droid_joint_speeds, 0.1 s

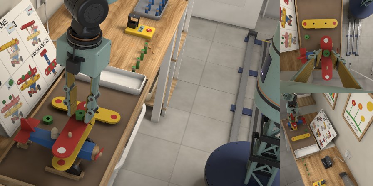R joints -45 51 82 0 47 146, 670 641 188, 0 0 -100, -98 18 0, 42. Torso joints 210. Camera 352 1591 1076, 13 -77 -63, -96 -25 12

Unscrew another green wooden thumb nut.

[0.00, 0.01, -0.01, 0.00, 0.01, 0.73, 0.87, 0.000]
